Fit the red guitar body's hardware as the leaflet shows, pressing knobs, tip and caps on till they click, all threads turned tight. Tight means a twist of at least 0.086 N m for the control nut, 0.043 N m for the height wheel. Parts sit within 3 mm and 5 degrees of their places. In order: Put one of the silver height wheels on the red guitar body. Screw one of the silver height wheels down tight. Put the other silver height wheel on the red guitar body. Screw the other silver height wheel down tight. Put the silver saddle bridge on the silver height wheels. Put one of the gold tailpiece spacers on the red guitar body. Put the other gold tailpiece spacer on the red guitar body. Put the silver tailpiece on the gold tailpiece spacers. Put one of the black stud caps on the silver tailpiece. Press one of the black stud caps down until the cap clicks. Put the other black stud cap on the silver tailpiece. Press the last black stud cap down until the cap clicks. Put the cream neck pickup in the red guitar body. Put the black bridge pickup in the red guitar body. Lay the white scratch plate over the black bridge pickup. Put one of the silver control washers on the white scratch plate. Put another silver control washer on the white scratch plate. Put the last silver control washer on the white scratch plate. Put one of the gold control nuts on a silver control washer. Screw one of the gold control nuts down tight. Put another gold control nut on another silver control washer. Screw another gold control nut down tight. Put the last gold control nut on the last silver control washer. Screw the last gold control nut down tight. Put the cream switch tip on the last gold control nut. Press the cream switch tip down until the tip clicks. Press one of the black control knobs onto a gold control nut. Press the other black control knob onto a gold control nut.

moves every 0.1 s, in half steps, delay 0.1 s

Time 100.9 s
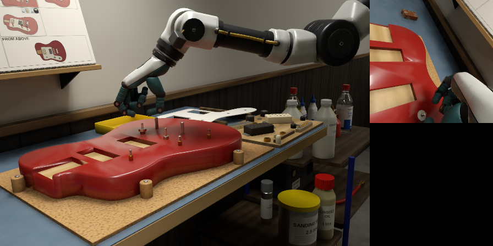C514 R478537439500600500400500497013t517528606i517567607m507544574r490540566l479539559e581501442

R502476498
R502488500
hold
hold
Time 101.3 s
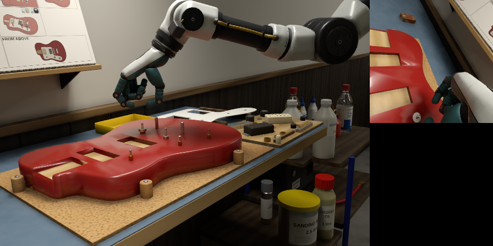C514 R477534440500600500400500497013t517528606i517567607m507544574r490540566l479539559e580500442

hold
Rt502500501i500501502
Rt520511503i499515508m499500512r500499504l500500501
Rt540529498i500538510m497520541r499504528l500499510
Rt544546485i503560496m497570548r494541553l494515536
Rt527555471i507555484m499602517r492594534l483556540
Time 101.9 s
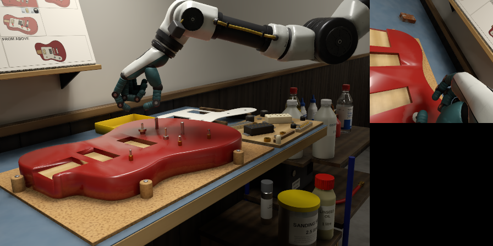C514 R477534440500600500400500497014t549545609i516595618m505552605r490540585l479538567e580500442

Rt498551468i509535481m501582489r492597501l478579514
Rt489532479i507513490r499556482l486561493
Rt493512490i503502498m500508493r501514489l497526487
Rt499495504i496483515m499486510r502495503l501505496
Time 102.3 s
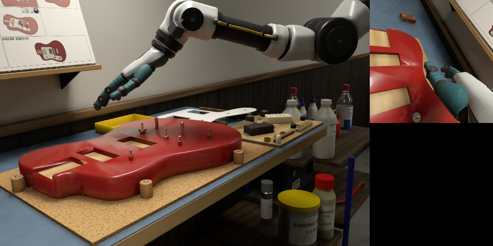C514 R477534440500600500400500497027t560602575i526641600m504647608r482638604l459615592e580500442

Rt496479512i491452527m499440517r502465516l502487508
Rt485466514i492423524m501406489r505419503l509451511
Rt472458504i496427509m503419455r506414467l516427485
Rt470464496i501454498m502460453r505444451l514442461
